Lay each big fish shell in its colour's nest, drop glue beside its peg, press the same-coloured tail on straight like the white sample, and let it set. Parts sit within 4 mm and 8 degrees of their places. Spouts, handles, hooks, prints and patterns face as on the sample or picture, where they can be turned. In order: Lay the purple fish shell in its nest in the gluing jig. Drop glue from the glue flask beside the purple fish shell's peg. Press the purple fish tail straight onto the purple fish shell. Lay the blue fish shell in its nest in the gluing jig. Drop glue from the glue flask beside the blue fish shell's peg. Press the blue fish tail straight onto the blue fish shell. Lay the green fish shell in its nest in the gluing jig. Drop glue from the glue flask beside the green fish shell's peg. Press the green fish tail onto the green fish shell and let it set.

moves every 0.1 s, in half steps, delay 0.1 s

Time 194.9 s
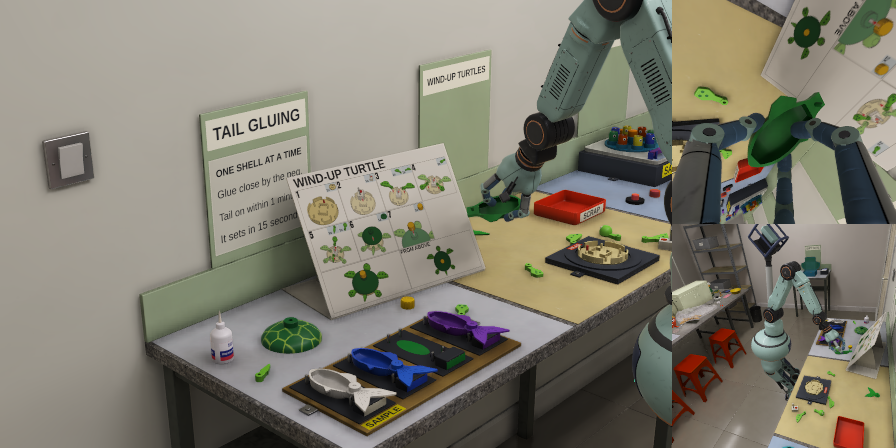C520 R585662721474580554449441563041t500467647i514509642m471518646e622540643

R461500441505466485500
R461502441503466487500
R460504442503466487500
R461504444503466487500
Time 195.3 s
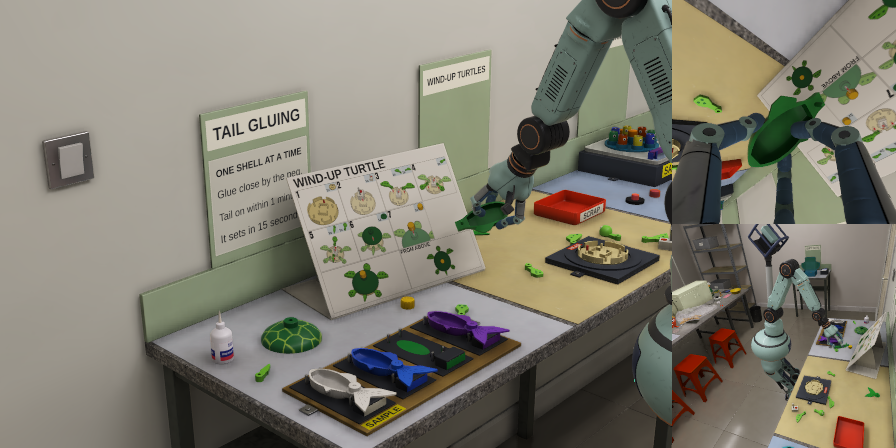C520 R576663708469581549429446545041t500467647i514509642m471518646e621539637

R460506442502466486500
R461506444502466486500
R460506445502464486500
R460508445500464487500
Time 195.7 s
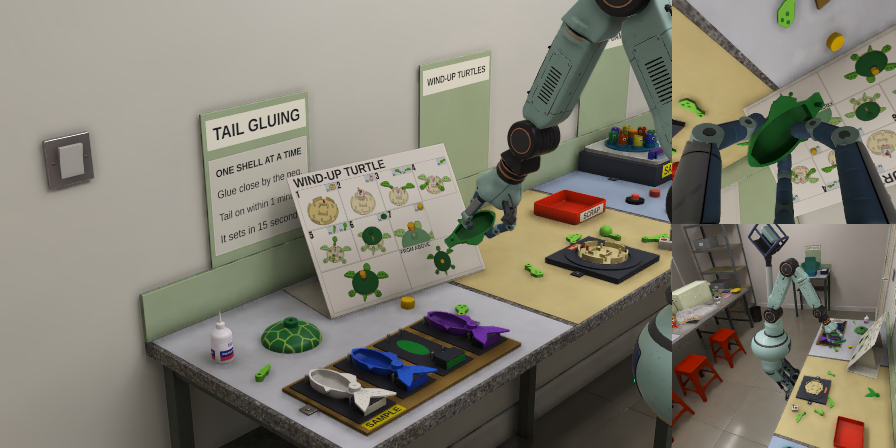C520 R568664696466584542414454523041t500467647i514509642m471518646e619538634

R459508444500466487500
R459510444499466486500
R459510447499466486500
R460512445499466486500
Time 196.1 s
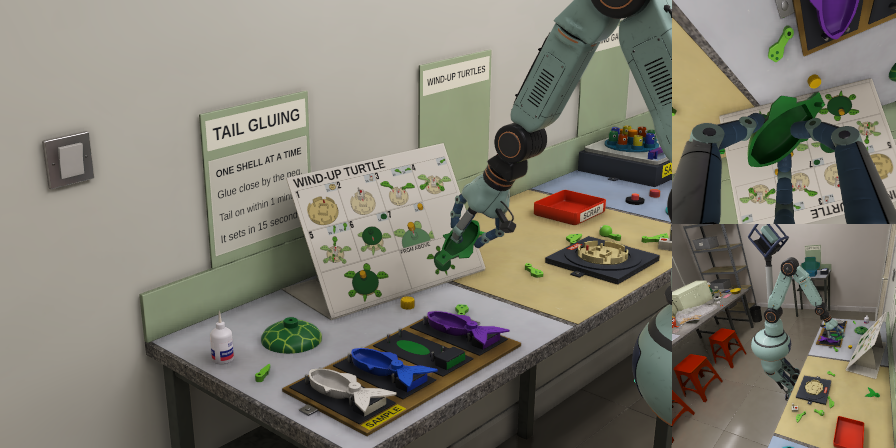C520 R559666684465588532407463499041t500467647i514509642m471518646e617538631

R462512446499466486500
R462512446496466486500
R463514448495466485500
R462514449493466486500
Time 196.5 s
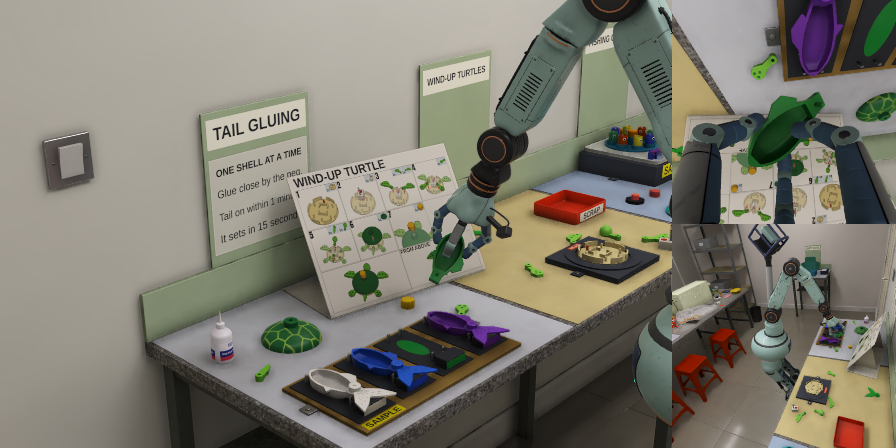C520 R553669674468592523406472479041t500467647i514509642m471518646e614539630

R465514452492466485500
R468514454492466485500
R468514457489466485500
R470516461489468485500
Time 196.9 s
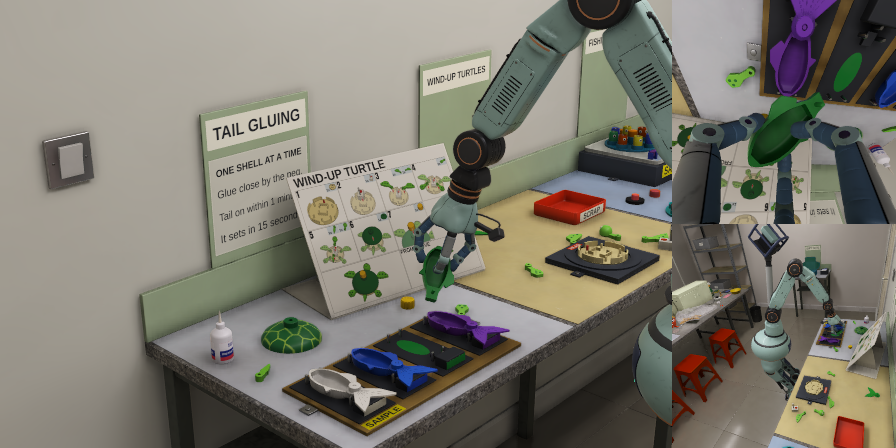C520 R545673662475596508413482454041t500467647i514509642m471518646e606543630

R471516463487470484500
R473516464486470486500
R475516468486470486500
R476518469485470484500
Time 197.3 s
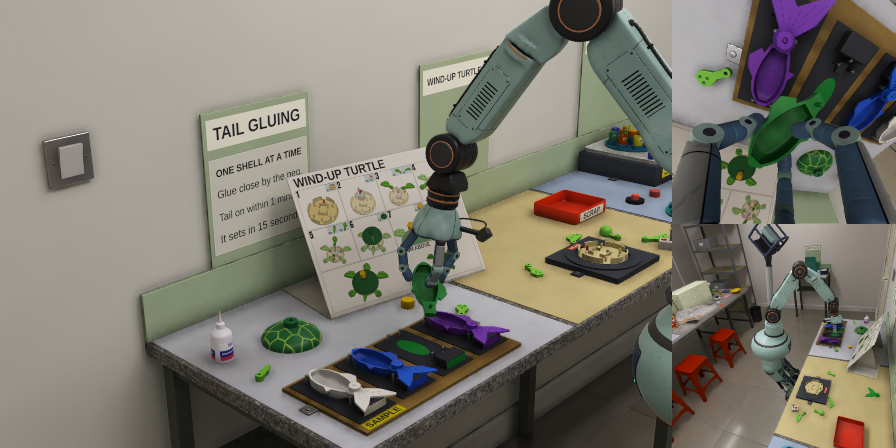C520 R539676654486599494424486436041t500467647i514509642m471518646e599548632

R476518469483470483500
R476518472483470483500
R478518473482472484500
R481518473482474484500
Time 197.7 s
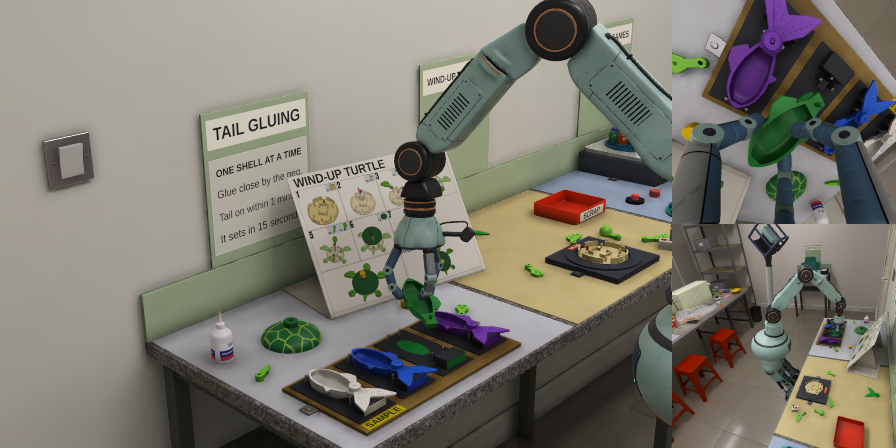C520 R535680647502598480438486423041t500467647i514509642m471518646e589557634

R482520474482474482500
R484522479482474482500
R486522480483476483500
R489520482485478484500
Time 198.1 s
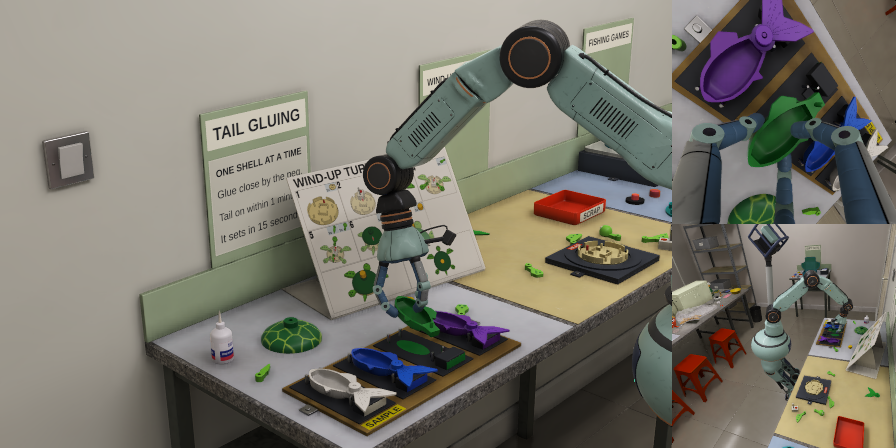C520 R532685642520593469452482414041t500467647i514509642m470518646e580569636

R492518485486484486500
R495514488489488488500
R497510492492492494500
R498506496495496496500
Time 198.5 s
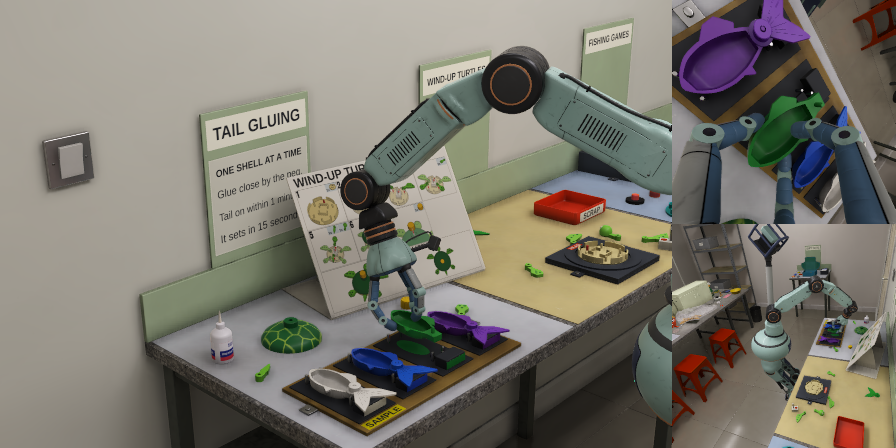C520 R531688639532588464459479411041t500467647i514509642m470518646e574578637

R498502499498498499500
hold
hold
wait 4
R501504498498498499500
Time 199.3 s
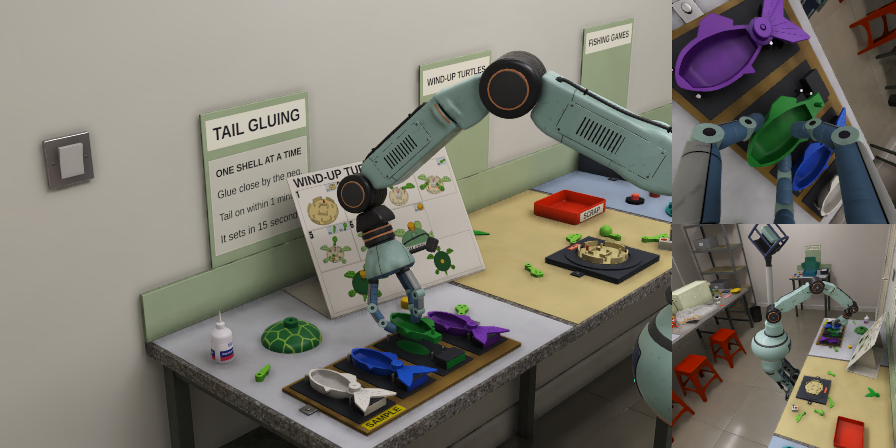C520 R530688639532587464460478411041t500467647i514509642m470518646e574579637

R503508497496494499500
R501510496494490500500
R500510497494492500500t501513496m510485496
R501510498497494500500
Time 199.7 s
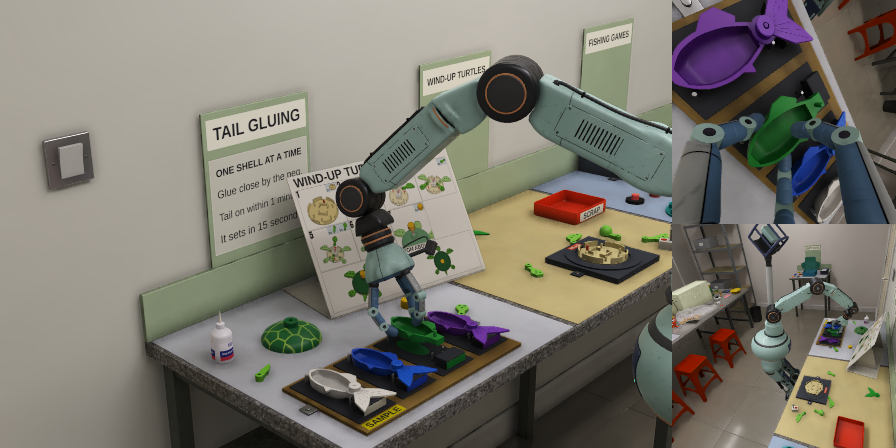C520 R531690638535586463465475410041t500467647i514509642m470518647e572581637

R501510498497496500500
R501510498
R500512500
R500512500
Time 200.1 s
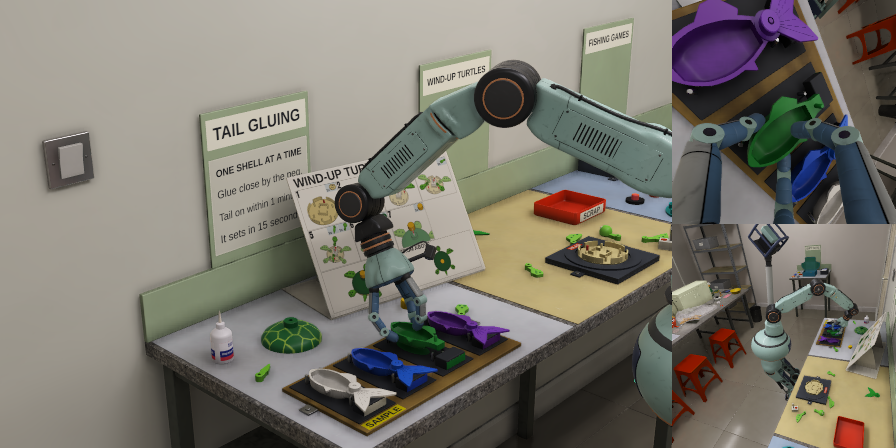C520 R531692638535586462466474410041t500467647i514509642m469518647e572583637

R500510500
R500510500
R500512500
R500510500
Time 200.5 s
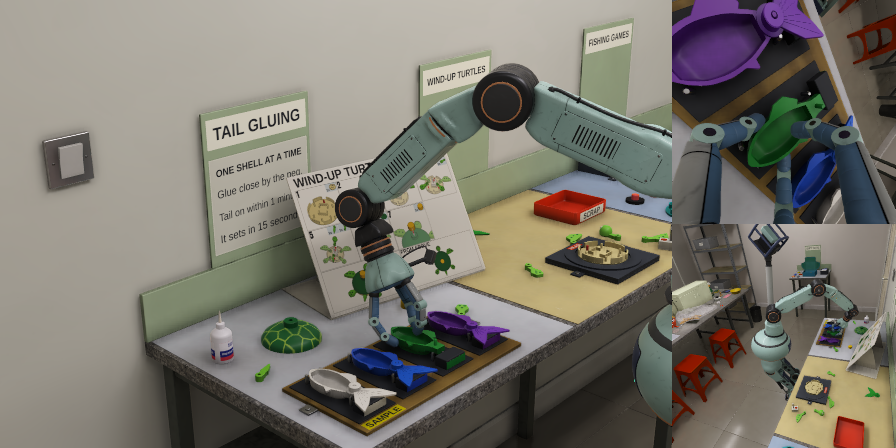C520 R531694638535586462466474410041t500467647i514509642m469518647e571584637

R499508502
R499506502m512486495
R500506500
R500500500
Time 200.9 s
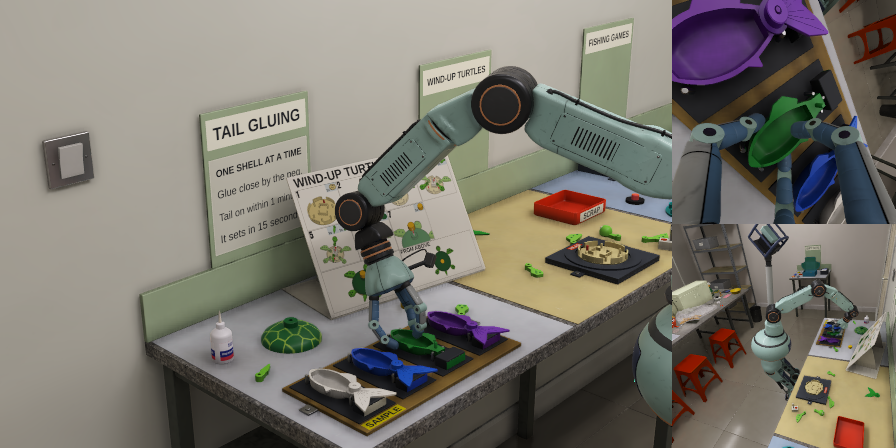C520 R531696638535586462466474410040t500468646i514509642m470519647e571585638

hold
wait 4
R500498500t500506498m506493498
Rt500501500m501500500
R500498500t500498500i502501500m498501500
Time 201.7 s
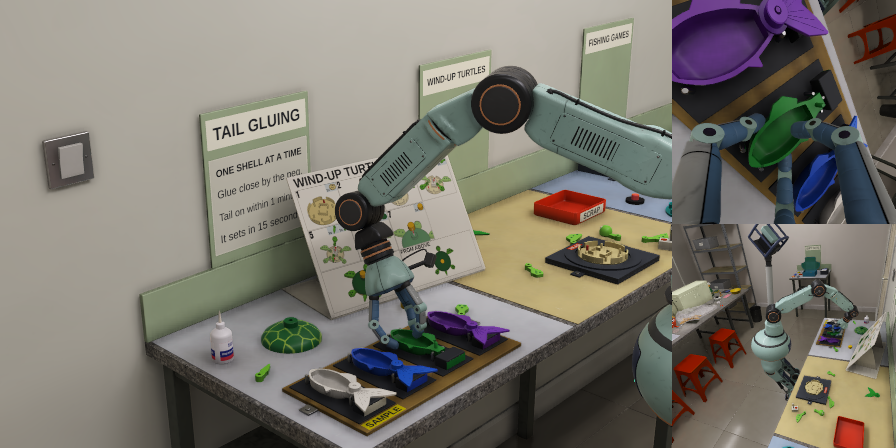C520 R531695638535586462466474410041t500467646i514509642m470519647e571585638

Rt500496500i504502501m496501500
Rt500490500i516509503m491503500
R500498500t500484500i522512504m487506500
R500492500t500490500i520511503m492504499
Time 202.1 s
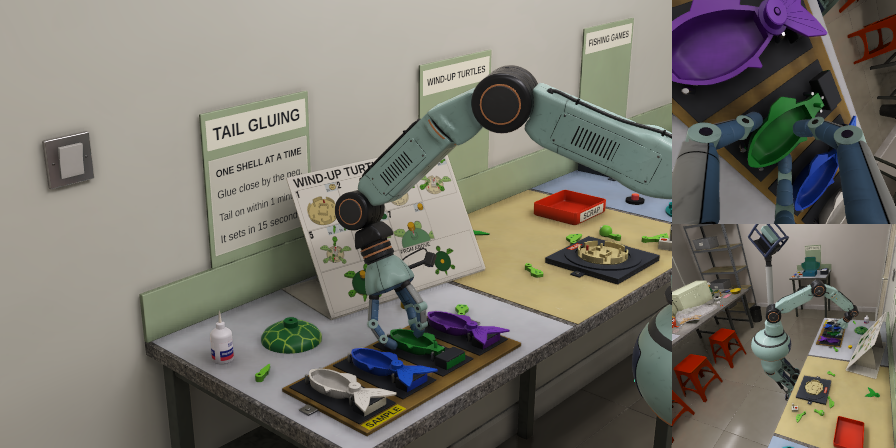C520 R531695638535586462466474410057t500460647i523514644m464522647e571585638

R500484500i513507502
R500474500m500499500
R501464498i503502500
R501468498i502501500
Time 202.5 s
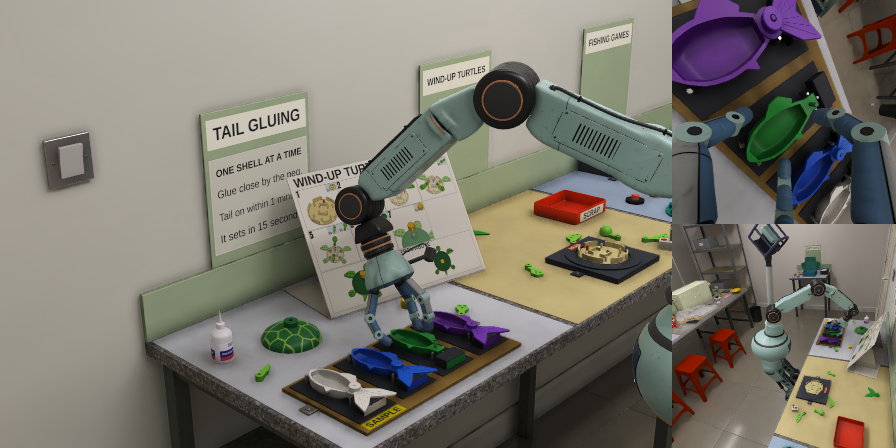C520 R531691638535586462466474410079t500452647i540523647m458524647e572581637

R500478500
R500490500
hold
R500500500
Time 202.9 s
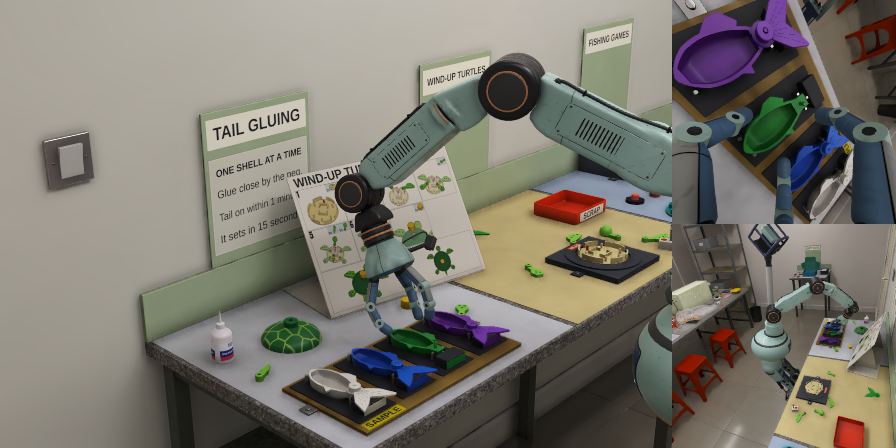C520 R531686638535586462466474410080t500452647i541524647m458524647e573579637

hold
Rt500505500i496498500m504498500
R494498498500502503500
R487494497503506505500t500502500i497499500
R474488494507514511500t500506499i492496499m508496498
R464484490508520515500t500503499i497498499m504498499
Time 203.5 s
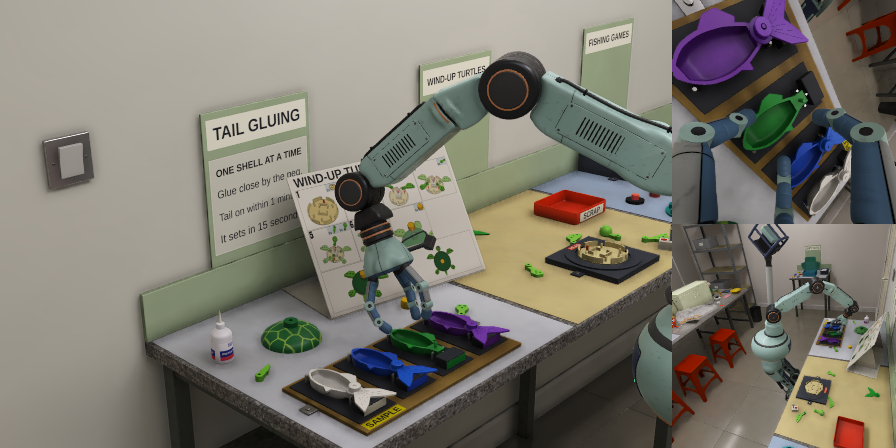C520 R529686637531587462464474410072t500456647i538522647m462522647e574577636

R455480488510524519500t500501500i501500500m499500500
R449480486509528521500t500498501m497502501
R446480486509530521500
R446480486509532521500t500499500
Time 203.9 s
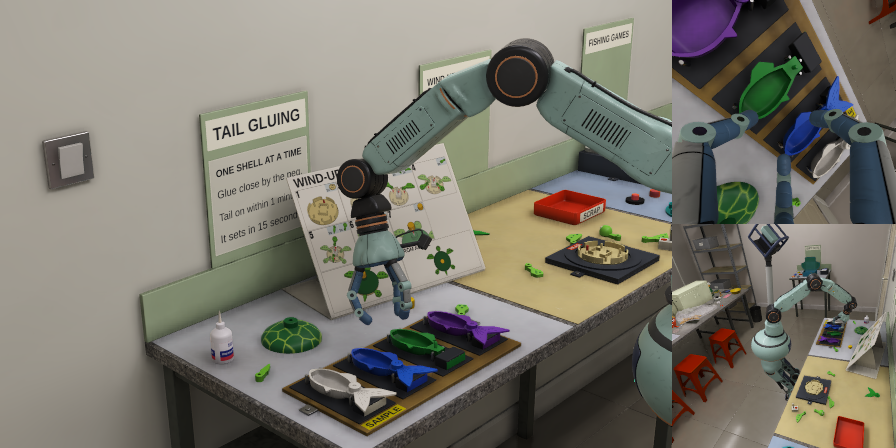C520 R518682634512593465451475417069t500458647i537521646m463521647e577571633

R446480486507532522500
R448484487506532521500
R448486487504532520500
R448486487502532520500
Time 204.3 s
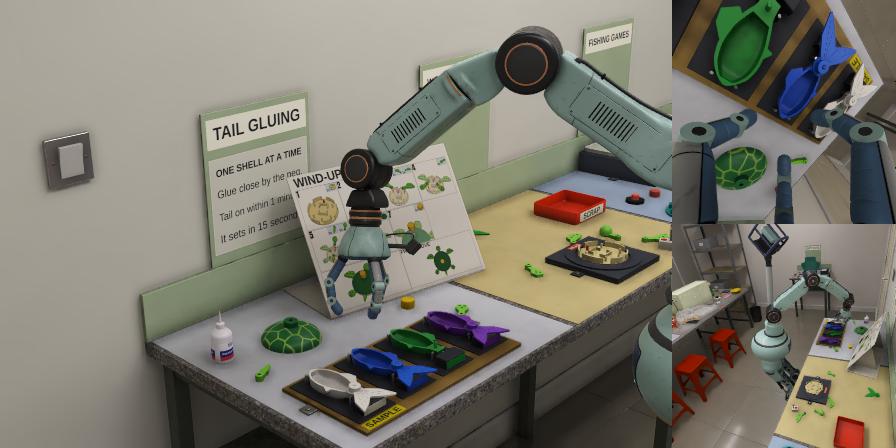C520 R506678632489595470436470429070t500457647i537521646m463522647e579566630

R451488487500532518500
R452490488501534517500
R452492488501534517500
R452494488500534518500
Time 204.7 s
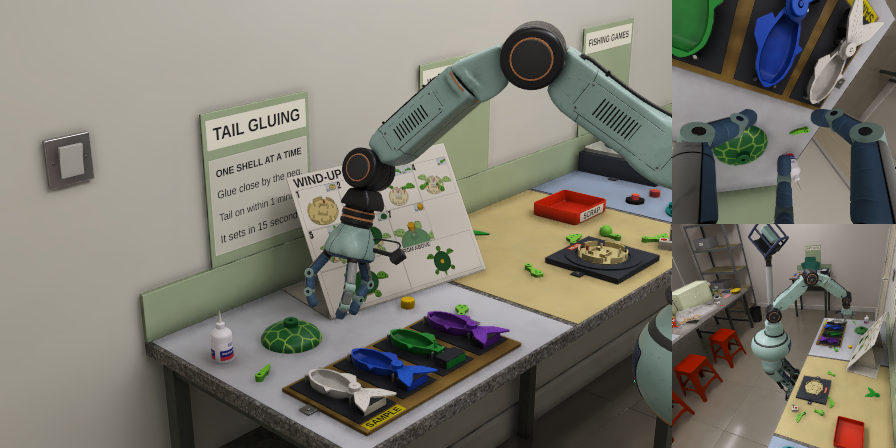C520 R494676629470592476425462446070t500457647i537521646m463522647e580565626

R454498490499536517500
R458498491497534516500
R461498490497534516500
R462500492495534515500
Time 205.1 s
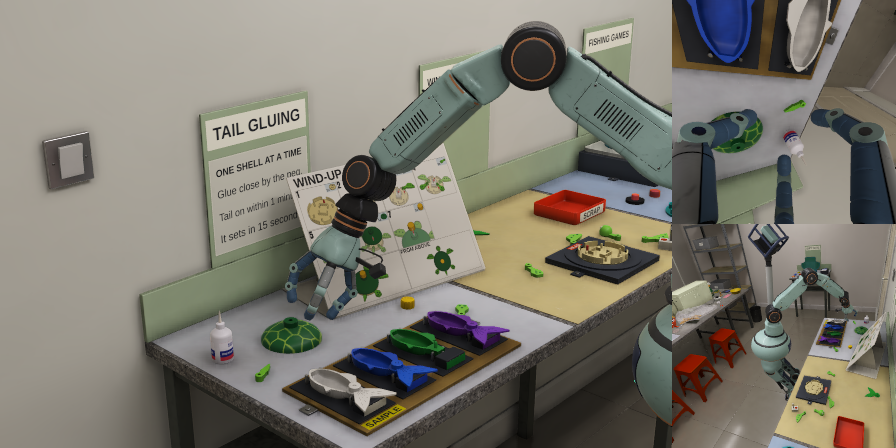C520 R484675627454588485419452468070t500457647i537521646m463522647e578565623

R464500490494534516500
R464500493494534516500
R467502493493534515500
R468502494493534515500
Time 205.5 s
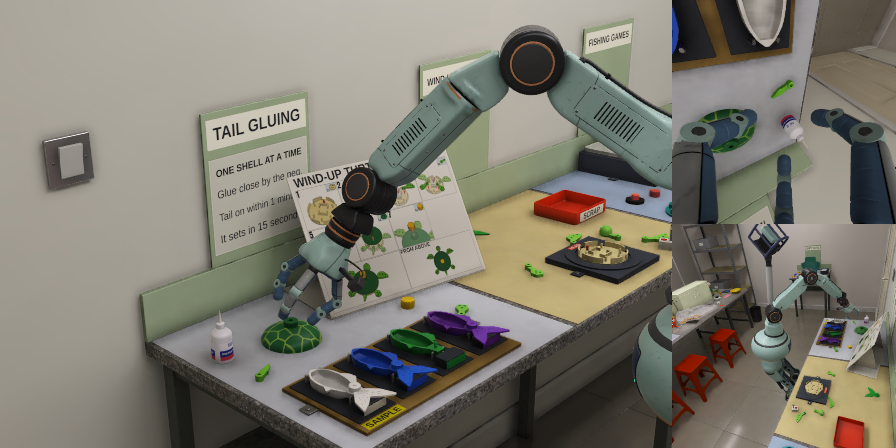C520 R475675626442581495419442491070t500457647i537521646m463522647e576567620

R468502494493534515500
R468502494493534515500
R468504494491532516500
R471504494491532516500
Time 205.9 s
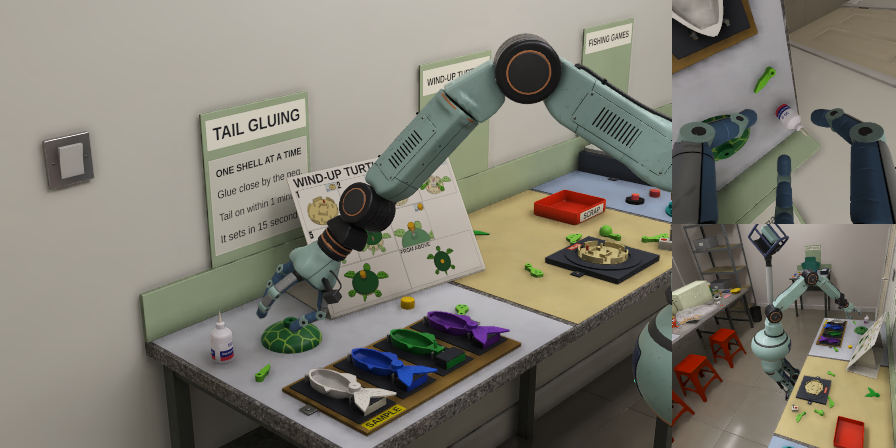C520 R469675625434574506427433515070t500457647i537521646m463522647e573570616

R474504494493532518500
R475504495493532518500
R477504496492532519500
R480506496492530519500
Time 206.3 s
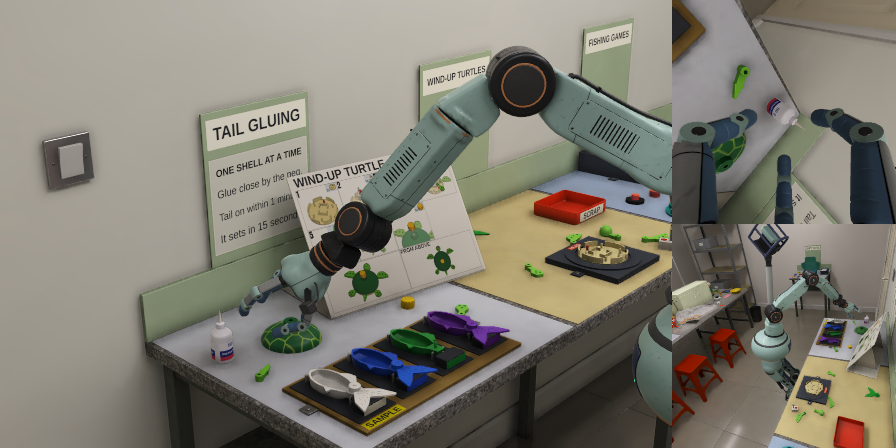C520 R463676625428566519442426536070t500457647i537521646m463522647e570575612

R483504496492530519500
R484504497492530522500
R486504498492530522500
R490504497493530520500
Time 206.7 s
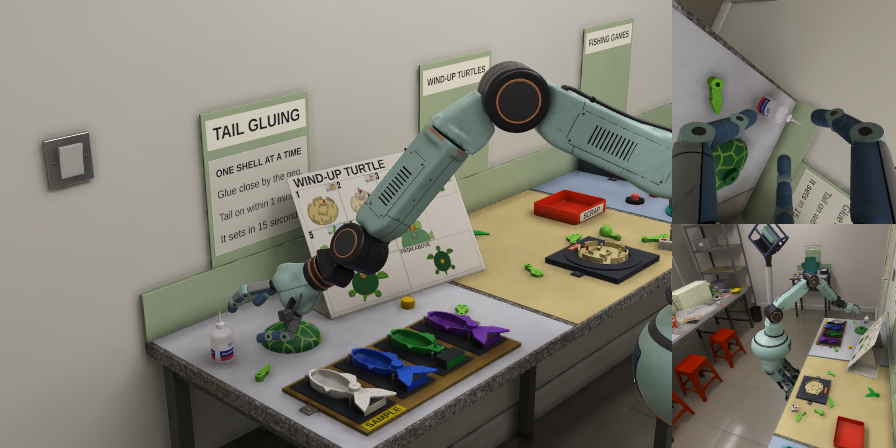C520 R459677624424556532464422552070t500457647i537521646m463522647e567580607

R493504496495528522500
R494504498495526522500
R494504498496520517500
R496502499497516513500
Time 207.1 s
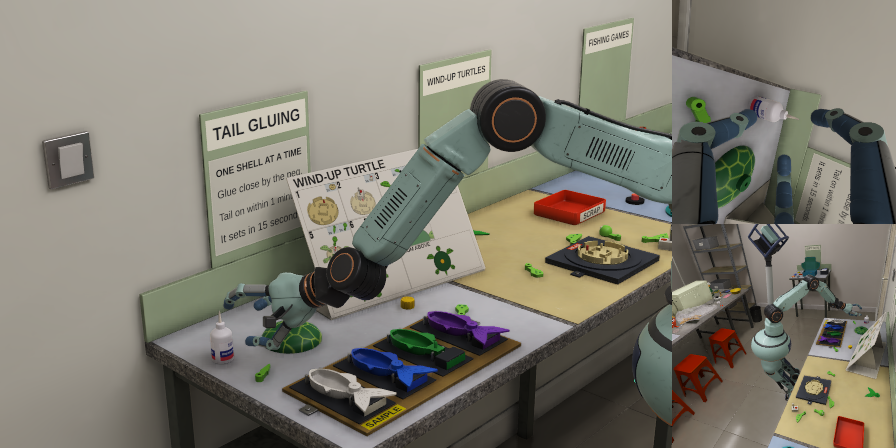C520 R457677624424546545488421560070t500457647i537521646m463522647e564586603

R498502499498510509500
R498500499499506507500
hold
hold
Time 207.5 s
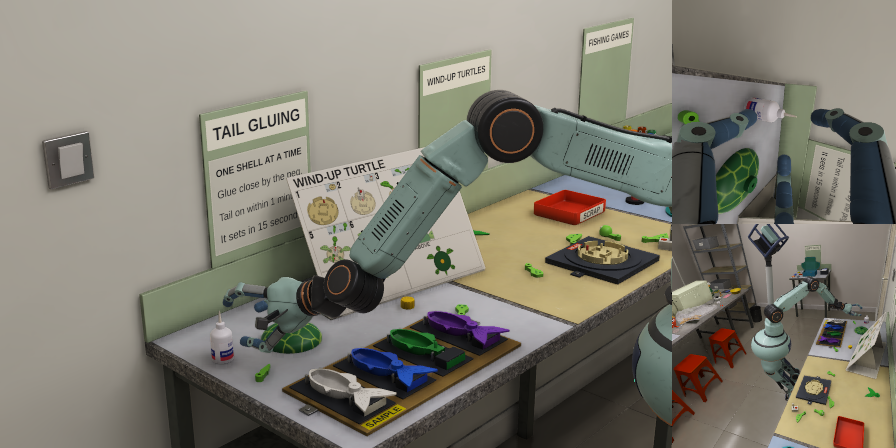C520 R457678624424542550497422562070t500457647i537521646m463522647e563588601

hold
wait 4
R493510505500502500500
R487520510
R474536518
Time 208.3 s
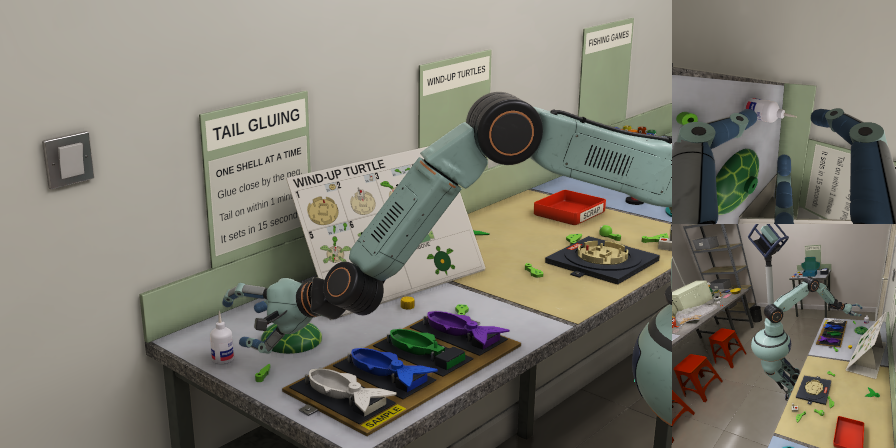C520 R456679625425542551498421562070t500457647i537521646m463522647e562591601

R465548525
R461546527
R464538527
R469530521
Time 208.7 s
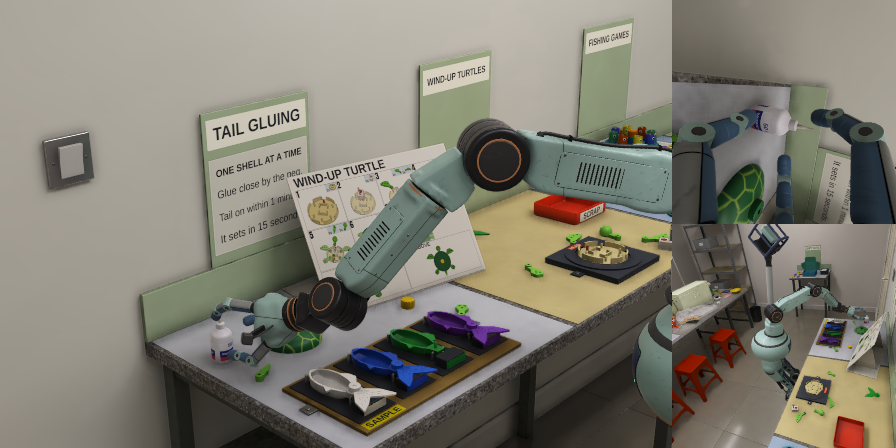C520 R448688630425542551498421562070t500457647i537521646m463522647e559604604

R474522518m501499500
R482512511t500504499i495497499m505497499
R489506507t500503500i497499500m502498500
R495502503t500504500i495497499m505497499
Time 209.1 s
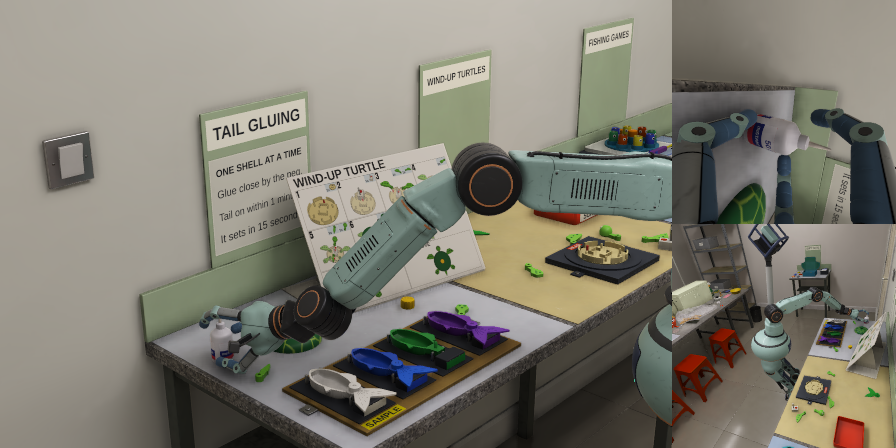C520 R443692634425542551498421562065t500459646i535520646m465520646e558611605

Rt500499500i500500501m501500500
Rt500500501m499501500
Rt500499500
Rt500505500i495497500m505497500
Rt500512500i489494500m510494500
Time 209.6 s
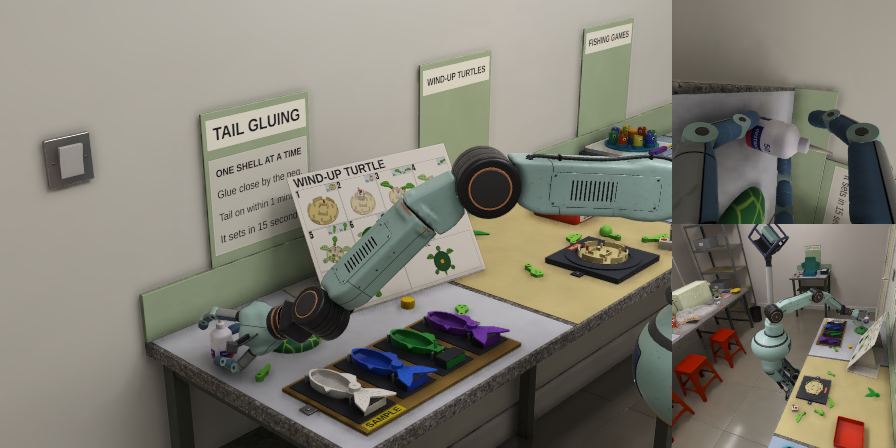C520 R443693634425542551498421562061t500461647i533519647m467519646e558611605

Rt500512500i489494500m510494500
Rt500512500i489493500m510494500
Rt500502499i499499499m502498499
Rt500504498i497498498m505494497
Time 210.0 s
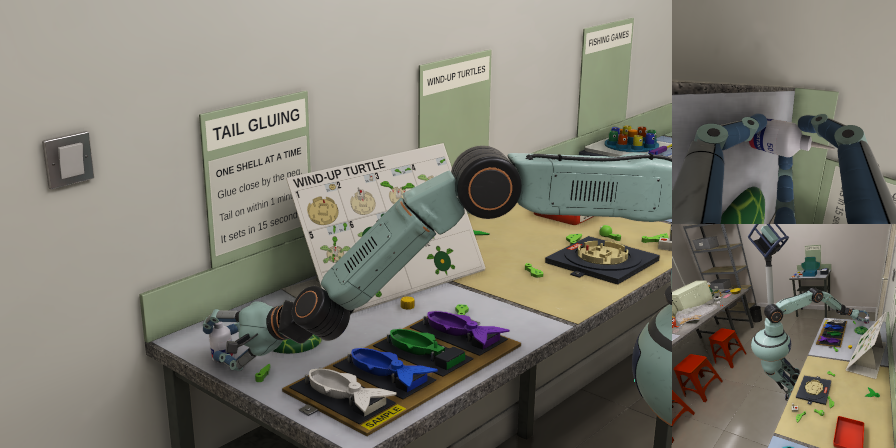C520 R443693634425542551498421562042t500469648i522513647m474518648e558611605

Rt500507497i495497497m507492496
hold
Rt500509497i495497498m507492497
hold
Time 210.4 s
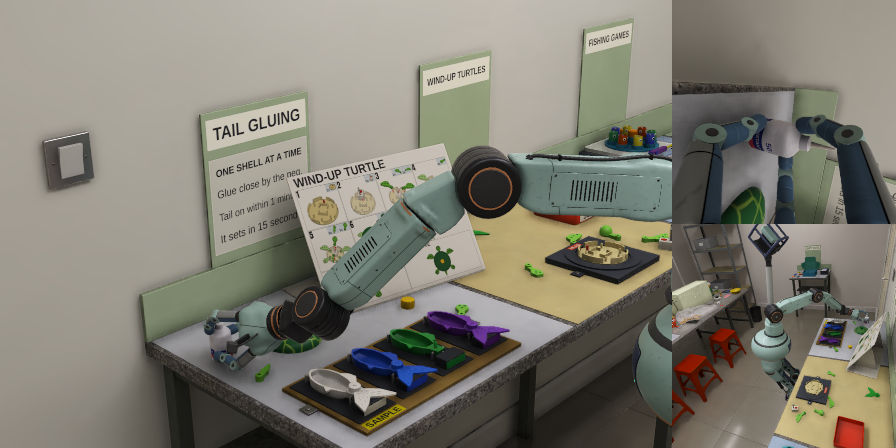C520 R443693634425542551498421562041t500469647i521512645m475517646e558611605

hold
R500488500m507491498
R500474500501500498500
R506458500505498497500
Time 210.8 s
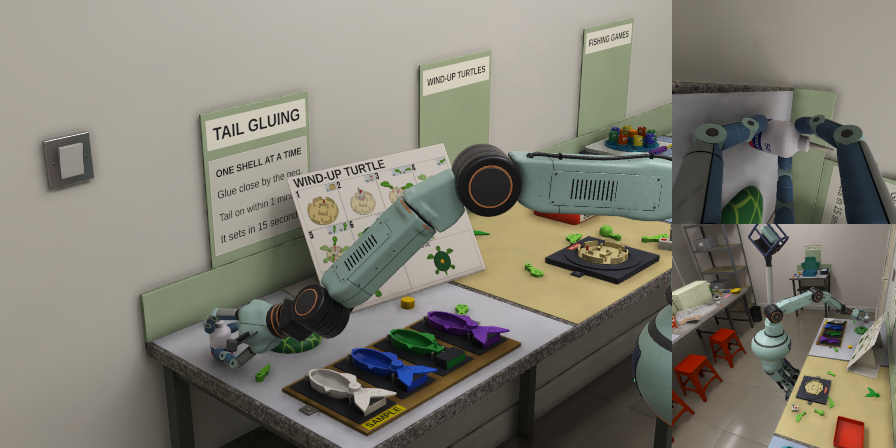C520 R443690634425542551497421562040t500470646i520511645m474516647e558609605

R513446500511496493500
R521446503516494487500i496500499m507492496
R529456503523490483500
R534466503527488481500
